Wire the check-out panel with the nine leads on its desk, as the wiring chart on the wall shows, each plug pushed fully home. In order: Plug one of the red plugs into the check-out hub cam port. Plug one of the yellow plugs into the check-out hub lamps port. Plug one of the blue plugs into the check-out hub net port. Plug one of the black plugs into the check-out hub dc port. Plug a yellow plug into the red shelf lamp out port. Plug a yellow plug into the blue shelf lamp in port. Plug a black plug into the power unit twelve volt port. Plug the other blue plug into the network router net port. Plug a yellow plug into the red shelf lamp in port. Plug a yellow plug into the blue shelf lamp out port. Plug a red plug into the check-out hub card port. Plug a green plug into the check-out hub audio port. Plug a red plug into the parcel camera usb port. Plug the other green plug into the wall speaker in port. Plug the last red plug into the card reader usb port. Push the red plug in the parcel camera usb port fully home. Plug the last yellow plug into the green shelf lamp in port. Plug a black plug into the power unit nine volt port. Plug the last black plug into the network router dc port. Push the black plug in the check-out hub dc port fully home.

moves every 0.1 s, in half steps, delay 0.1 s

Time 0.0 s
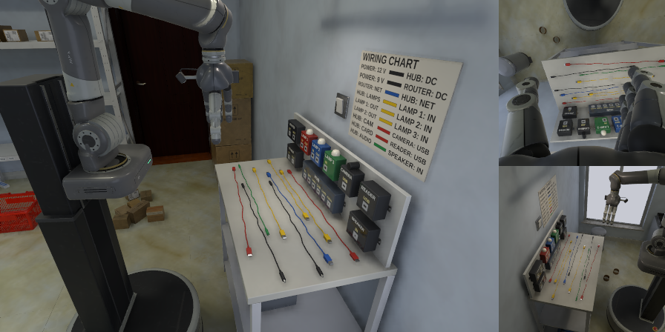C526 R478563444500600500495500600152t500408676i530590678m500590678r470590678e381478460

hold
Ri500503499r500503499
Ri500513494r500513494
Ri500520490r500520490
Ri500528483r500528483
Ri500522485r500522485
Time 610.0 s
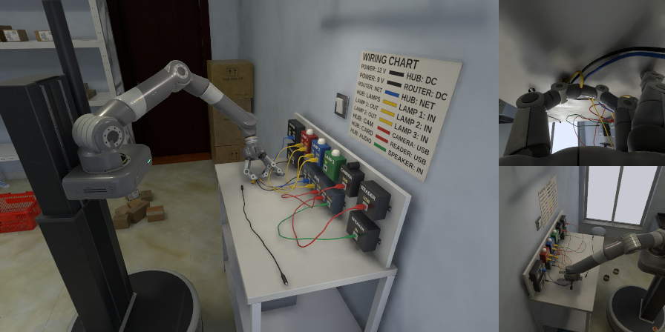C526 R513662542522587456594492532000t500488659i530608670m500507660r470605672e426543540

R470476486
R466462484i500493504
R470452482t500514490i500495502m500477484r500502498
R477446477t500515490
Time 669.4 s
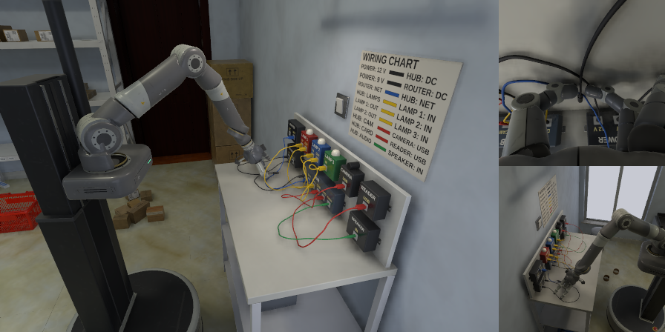C526 R521665559550586508494495600009t500482657i530626656m500515660r470622660e446525512

R500500498t500504500m500495500
R496492498t500504500m500495500
R492484499t500504500m500494500
R488480499t500504500m500494500e497484488
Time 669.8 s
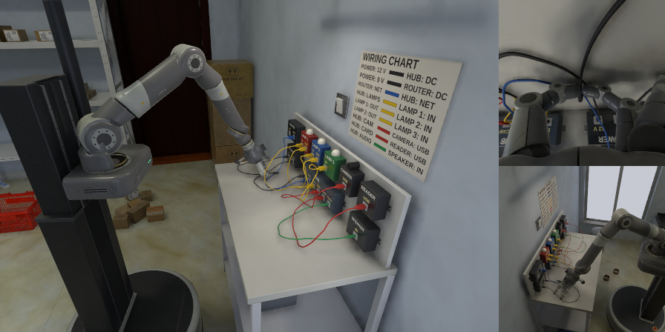C526 R521664559550586507494495600000t500486658i530625656m500510660r470622660e446525511

R486482500t500504500m500494499e495482489
R492488499t500505500m500495499e496490497
R496496500t500505499
Rt500506499
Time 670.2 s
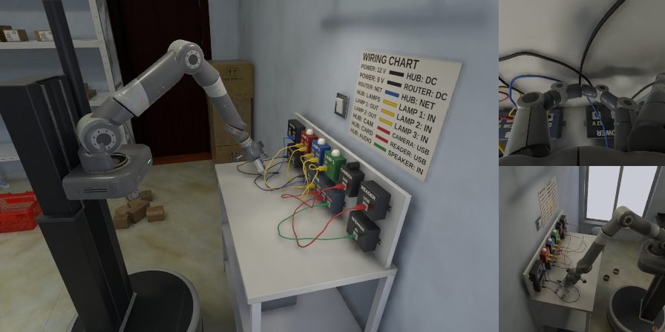C526 R519660559550586507494496600000t500488659i530625657m500507662r470622660e445522510

Rt500501498m500499497
Rm500499497
hold
R506500499t500500499m500499498r500504496
R514500500t500496499m500504499
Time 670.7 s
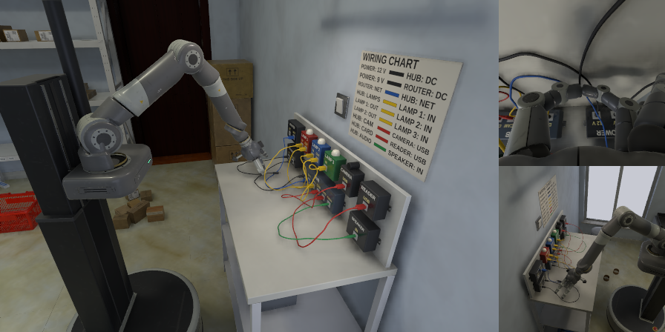C526 R519660559550586507494496600000t500489658i530625657m500509661r470622660e445522510

R514500500t500491500m500509499
R508500499t500491500m500510500r500505496
R506504499m500506500
R510514501r500503497
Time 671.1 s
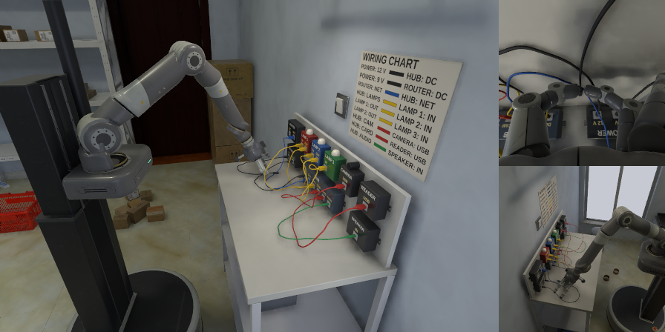C526 R521660559550586507494496600010t500482658i530625657m500516660r470622659e446523509

R512520501
R510520501
R504516500
R500510500
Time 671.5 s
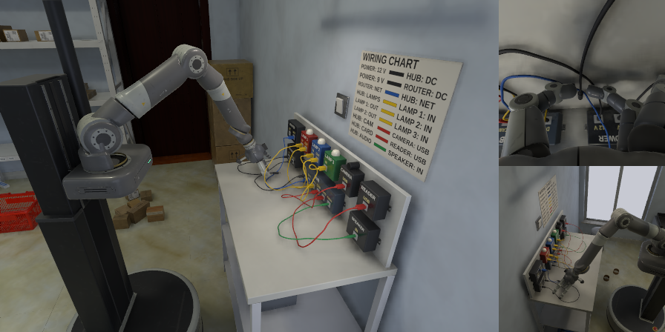C526 R523664559550586507494496600015t500479658i530625656m500518660r470625656e448526510

R500508500i500499501m500501500
hold
hold
Ri500499501
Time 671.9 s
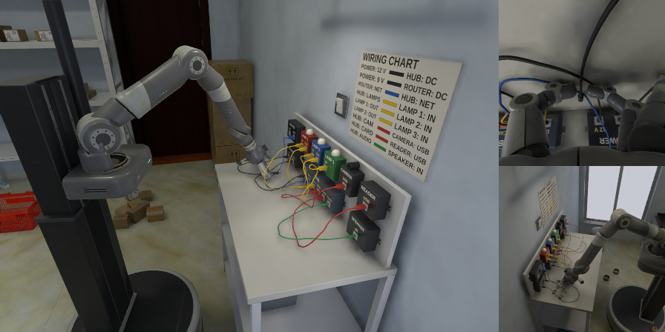C526 R524665559550586508494494600015t500479657i530627655m500518660r470625656e448527510

hold
Rt500505501i500498502m500496501
hold
Rm500495500
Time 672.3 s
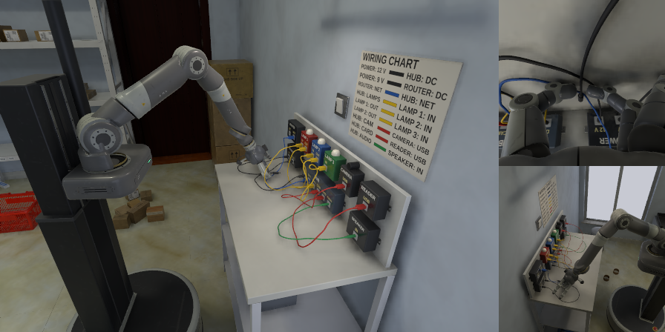C526 R524665559550586508494495600015t500480658i530627655m500518660r470625656e448527510

Rt500504500m500495500
Rt500504500m500495500
Rm500495500
Rt500504500m500495500
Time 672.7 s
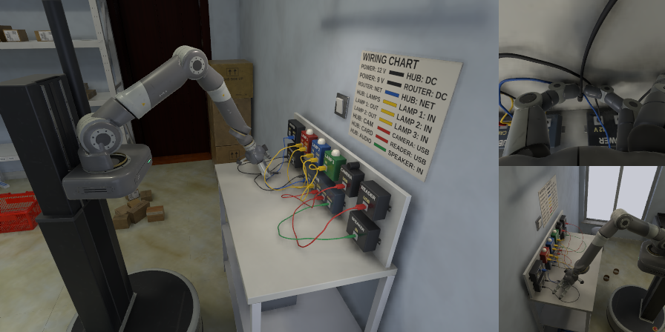C526 R523665559550586508494494600005t500485658i530626656m500514660r470625656e448527510

Rt500504500m500499500
Rt500504499
Rt500505499m500500499
Rt500505499
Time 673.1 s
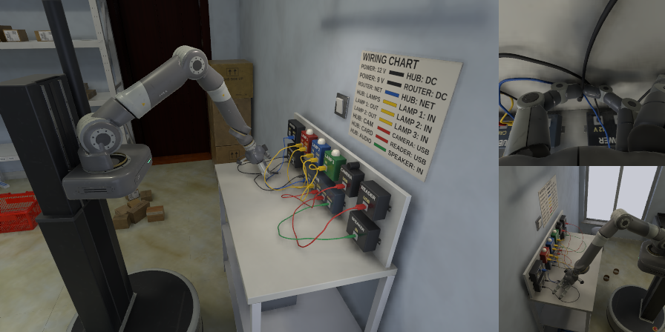C526 R523665559550586508494494600001t500488659i530626656m500513661r470625656e448527510

hold
Rt500501498i500498502m500496498r500499501
Rt500506495i500495505m500487493r500494505
R498500500t500512491i500491508m500479487r500493506
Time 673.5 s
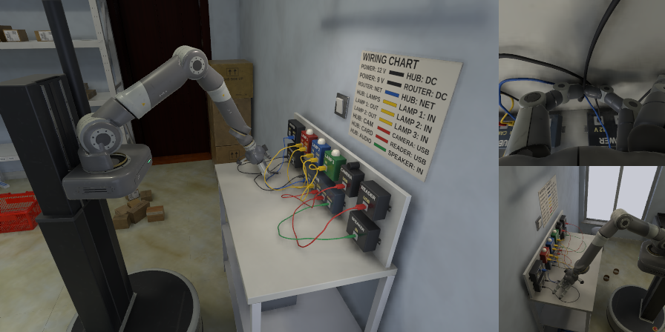C526 R524665559550586508494494600000t500491658i530627655m500514660r470625656e448527510

R494492499t500514490m500477485r500493506
R490484497t500513492i500491508m500479487r500492506
R486478498i500491507r500492506
R488482499t500511493i500491507m500481489r500492506
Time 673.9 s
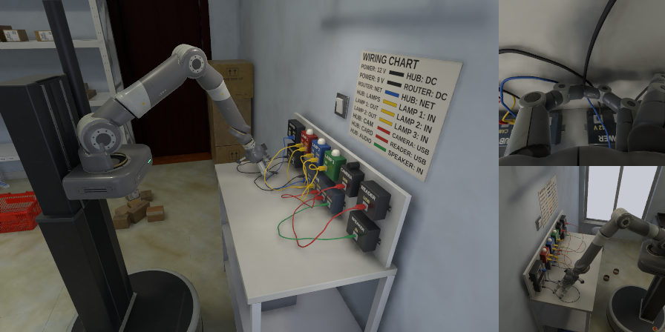C526 R522663559550586508494495600000t500492656i530620661m500510658r470617663e447525510

Rt500508495i500492506m500486492r500492505
Rt500505497i500492505m500491496r500492505
R500500498r500492505
Ri500497502r500492505
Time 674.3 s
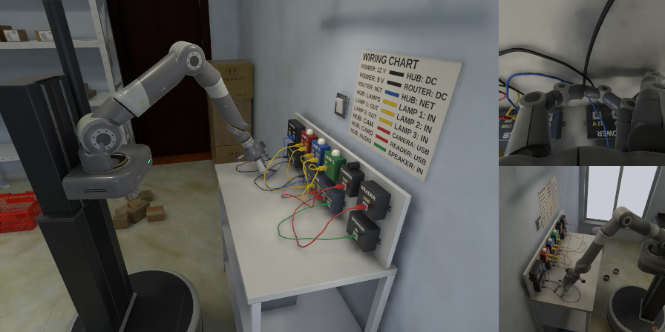C526 R521661559550586507494496600000t500492657i530610669m500510659r470607670e446523510

Ri500494503m500490495
Rr500497501
Ri500496502
R492500499t500508495i500495503m500487493r500499500
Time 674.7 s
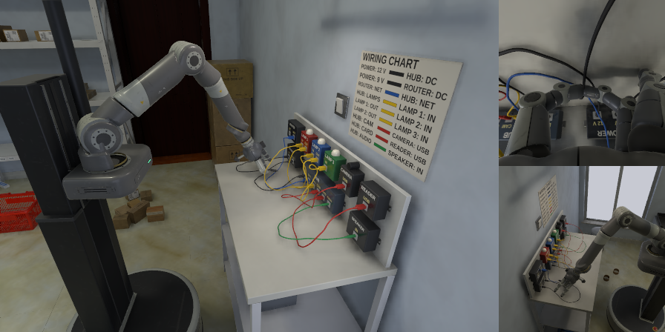C526 R521661559550586507494495600000t500492657i530604672m500510659r470599675e446523510

R478500501498498500500t500509494i500494503m500485491r500497501
R460498501498494500500t500511493i500495502m500482489r500496502
R441498499500494500500t500512492m500480488
R428500501500494500500t500514491i500496502m500478486
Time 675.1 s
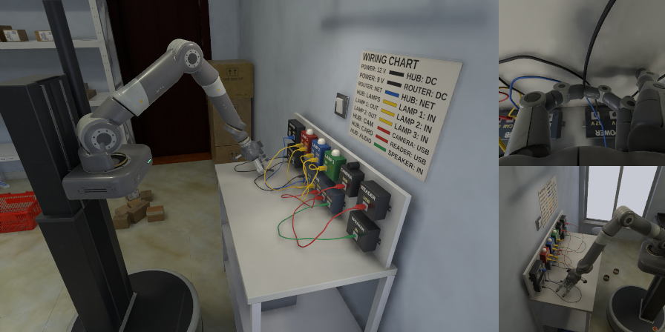C526 R516660559550586508492495600000t500492657i530600674m500510659r470597676e443520510

R420502502498492500500i500496502
R422504501498492500500
R426506501498492500500
R436512500498494500500i500497501
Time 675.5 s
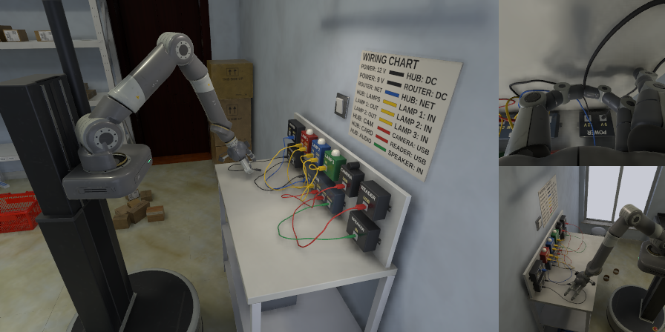C526 R500660560549586511487495599000t500492657i530597675m500510659r470595677e435515514

R452518500498496500500
R468524498
R478530499
R484530498492496499500
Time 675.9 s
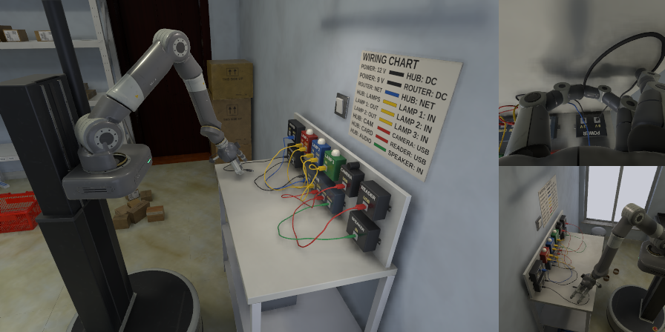C526 R489661560549586514485492599000t500492657i530601673m500510659r470595677e433513514

R488528497i500493504
R490526499i500493504
hold
hold
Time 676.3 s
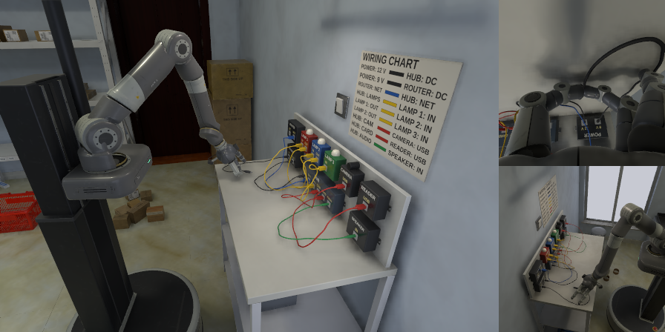C526 R488663560548586516486489598000t500492657i530605671m500510659r470595677e435514513

Rt500513491i500494503m500479486
Rt500507494i500499501m500486491r500508496
Rt500494500i500506497m500500498r500520488
R494520499t500485501i500512492m500510501r500521487
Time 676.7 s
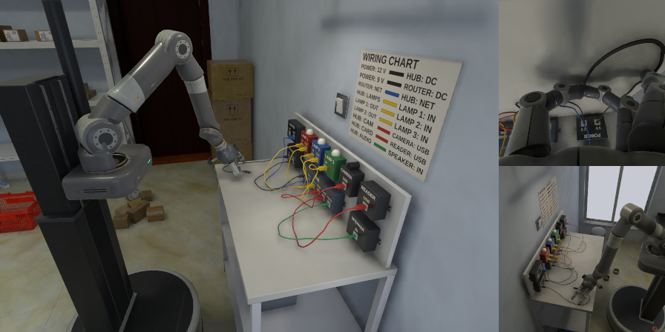C526 R488663560547586516485490598000t500492657i530608669m500510659r470599675e435514513

Rt500484501i500511492m500513501r500516489
Rt500485501i500508494m500512502r500513490
Rt500494500i500507494m500506501r500509492
Rt500496501i500505495m500501500
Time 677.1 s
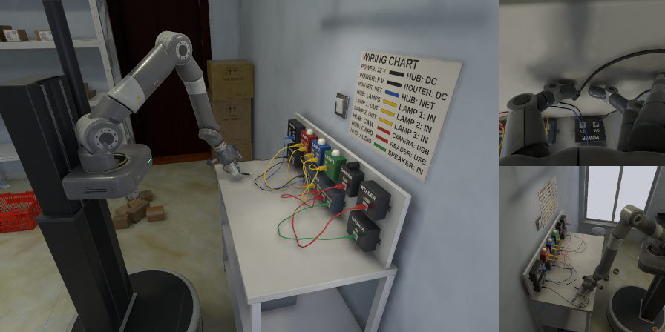C526 R487665560548587514484493598022t500477657i530624657m500522660r470620660e434515514

Ri500504496m500499500r500503498
Rt500498502
Ri500499500
Ri500498502
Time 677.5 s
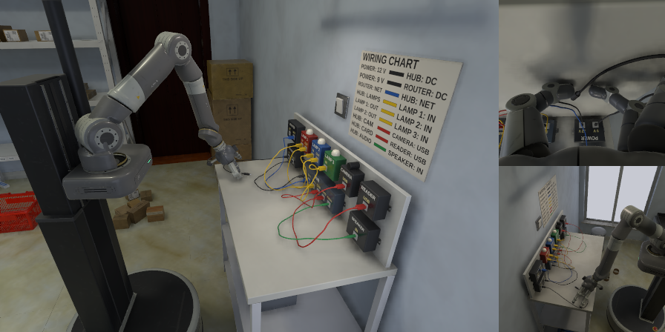C526 R487665560549586512483495598023t500476657i530629652m500522660r470626656e433515516

Rt500499502
Rt500499503i500497503
hold
Ri500496504
Ri500496504
Ri500495504
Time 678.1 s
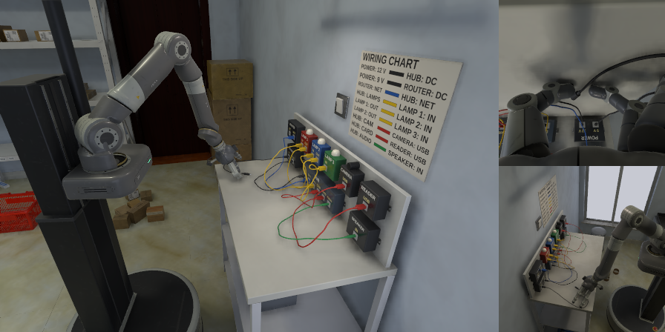C526 R487665560549586512483496598022t500476658i530628654m500522660r470625657e433515516

Ri500494505
Ri500494505
R508504499500504500500i500495505
R512502501500508500500i500495505
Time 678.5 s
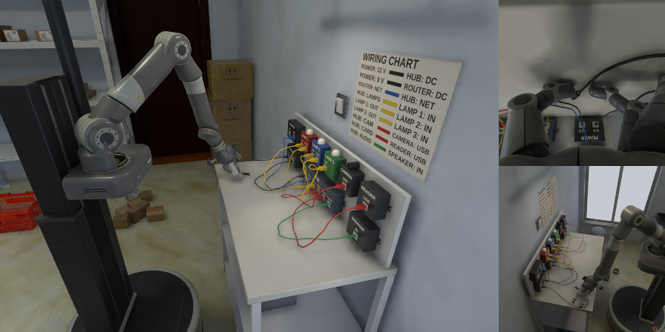C526 R487665560549587512484495599022t500476658i530626655m500522660r470625657e433515516

R520496500498514498500i500495505
R524492501498520498500
R524490501498522500500t500500499
R520492502498520500500
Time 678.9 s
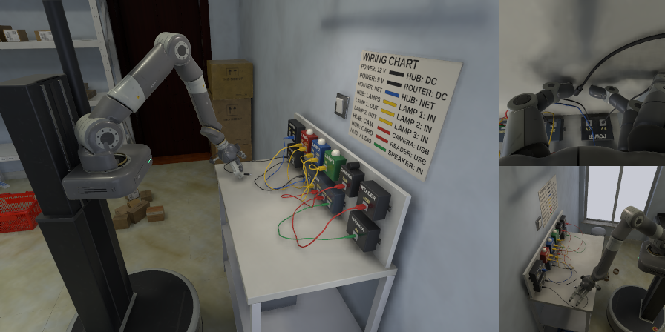C526 R491663560550586507495495600023t500475660i530622659m500522660r470625657e432516517

R514502502500512500500t500501498i500502498
R508514501500506498500t500501499i500503497
R504520500i500503497
R502518500i500501499
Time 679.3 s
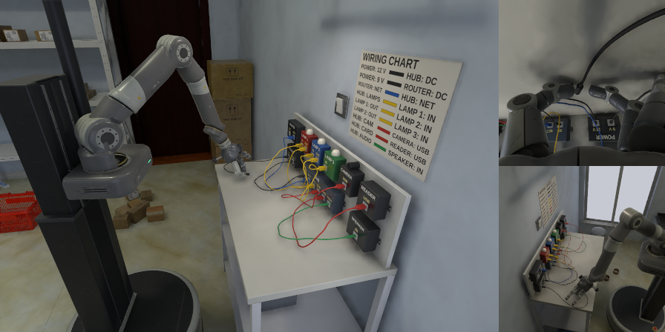C526 R494665560550586502504495600022t500476658i530625656m500522660r470625657e433518518

R500516500498500500500
R500516502
R498516502t500499502i500497503
Ri500496504
hold
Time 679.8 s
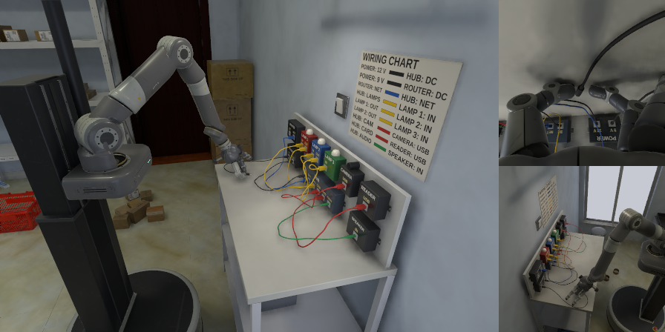C526 R494665560550586503504495600021t500477656i530628654m500522660r470625657e434519519

Rt500498503i500495505
Rt500498504i500496504
R496512502i500497503
R492510503
R492512503t500497504
R494518503
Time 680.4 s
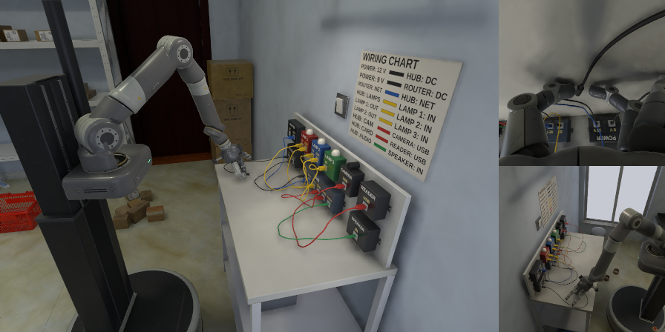C526 R494665560550586503504495600022t500477658i530627655m500522660r470625657e434518519

hold
hold
Rt500503501i500497502m500495500
Rt500504500i500498502
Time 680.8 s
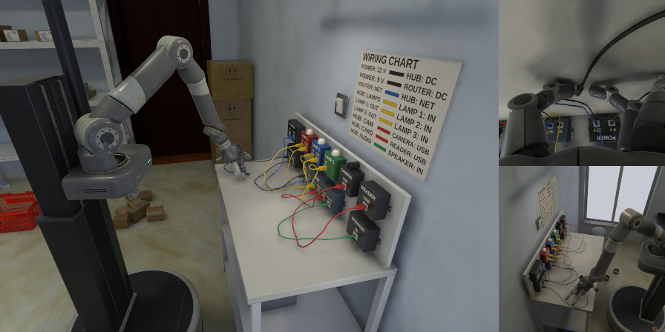C526 R494665560550586502504495600022t500477658i530627655m500522660r470625657e434518519

Ri500498502m500495500
Rm500495500
Rt500502501m500495500
Rt500497502m500495500
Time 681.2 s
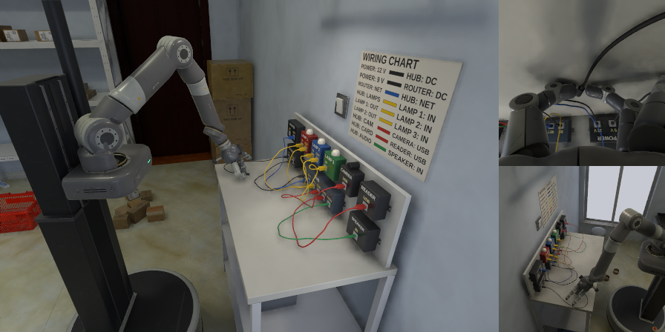C526 R494665559550586502505495600012t500480656i530628654m500515660r470625657e434519519

Rm500495500
Rm500495500
Rm500495500
Rt500505499i500496504m500492495r500498501
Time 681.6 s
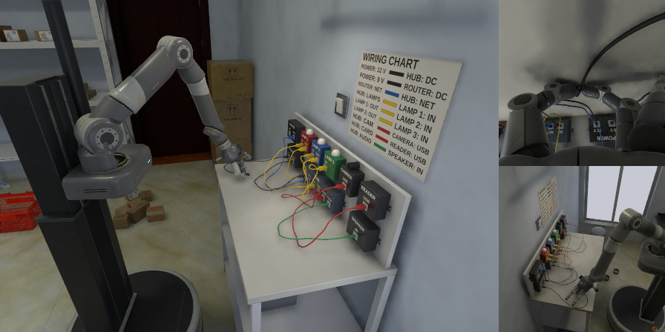C526 R493665560550586503504494600008t500479656i530627655m500510660r470625657e434519519

Rt500504500i500494506m500496497r500496503
Rm500497498r500496503
R494510503t500504500i500493506m500496498r500495505
R494502503t500505500i500492507m500495498r500495504
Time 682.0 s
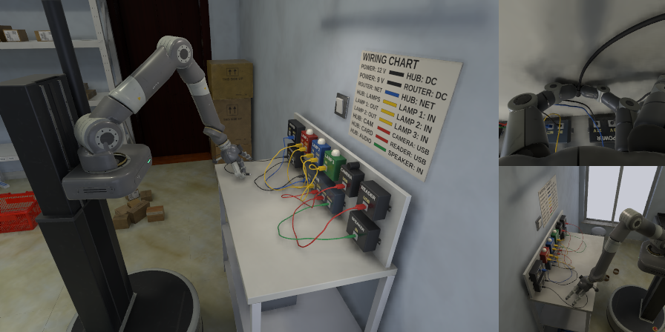C526 R493665560550586503504494600005t500480656i530627655m500508659r470621660e434519519

R496490502t500505499m500494497r500494504
R498476500t500506498i500493506m500492496r500497502
R500462498i500492506m500491495r500497502
R500452498t500507497i500493505m500490494r500496503
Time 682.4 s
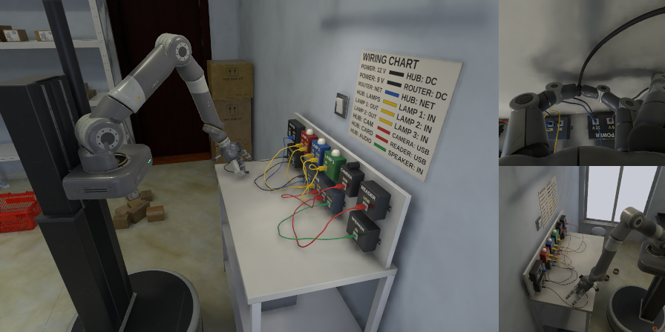C526 R493662560550586502504495600004t500481658i530619661m500508660r470615664e433516518

R500454498i500492506m500489494r500493505
R500464500t500508496i500492505m500488493r500492505
R500480500i500492505r500492505
R500492500i500492505r500492505
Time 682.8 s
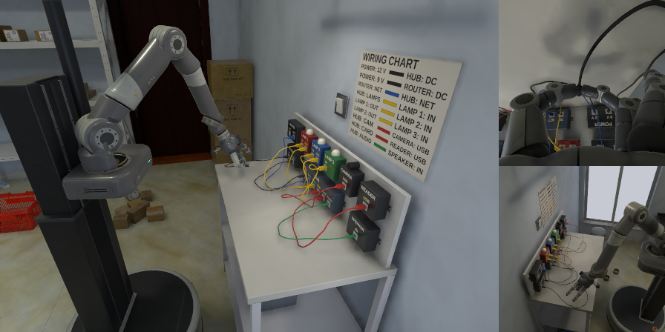C526 R493653560550586502504495600004t500481658i530610668m500508660r470608670e430510513

Ri500492505r500492505
Ri500492505r500493504
Ri500492504
R506496503500498502500
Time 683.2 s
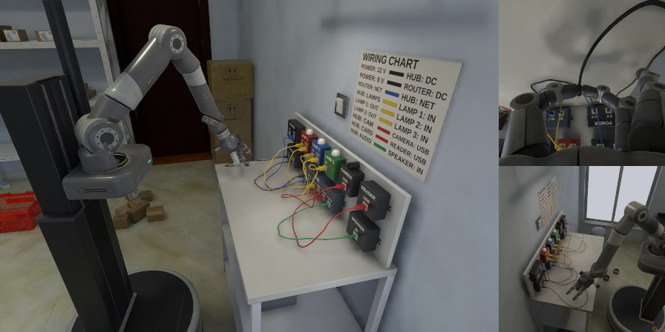C526 R493652560550586502504496600004t500481658i530600674m500508660r470599675e430510513

R515488510502496502500
R526476519504492503500i500497501r500498500
R538464528505488505500
R551454536505486505500t500509495m500487492r500498501
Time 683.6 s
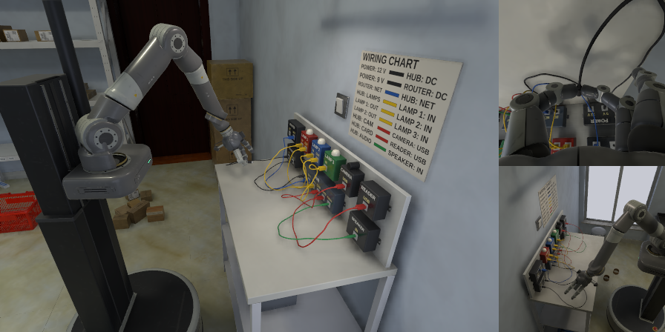C526 R497648563548587506499494600004t500481658i530595676m500508660r470596676e432509510

R560446543502486504500t500510495m500485491
R564442549500486502500t500512494m500482489
R565442551498488502500t500513492m500480487r500499500
R565442551498488500500t500514492i500501500m500479486
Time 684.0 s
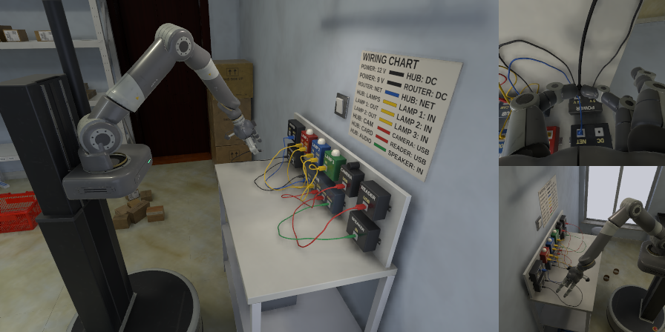C526 R510636573545588511489493599004t500481658i530594676m500508660r470595676e438510503

R564440549498486496500t500515491m500477485r500501499
R564444547499488494500t500516491i500501499m500477484
R562450545501488492500t500516490m500476483
R559468537501490494500t500515491m500477485
